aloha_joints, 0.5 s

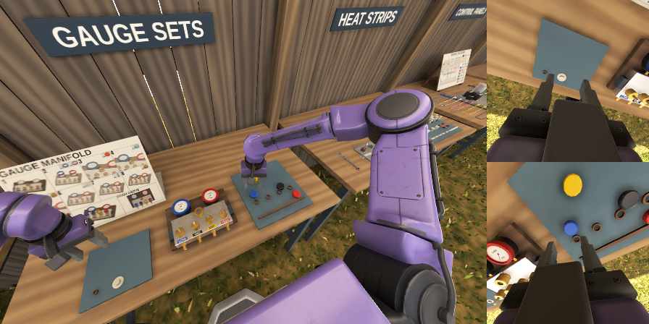R joints 130 40 34 109 -48 -67 87, 481 -229 91, 0 0 -100, -37 -93 0, 46. L joints 127 72 52 121 67 99 -155, 427 305 143, 0 0 -100, 19 -98 0, 50. Torso joints 785. Base. Camera 124 -32 644, 64 -28 -72, -40 -92 0
[2.212, 1.264, 0.902, 2.108, 1.171, 1.729, -2.704, 0.53, 2.262, 0.704, 0.596, 1.898, -0.843, -1.171, 1.512, 0.49, 0.785, 0.000, 0.000, 0.000]

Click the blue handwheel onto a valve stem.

[2.209, 1.264, 0.901, 2.109, 1.170, 1.726, -2.702, 0.53, 2.108, 0.725, 0.624, 1.848, -0.975, -1.108, 1.302, 0.49, 0.786, 0.000, 0.000, 0.000]
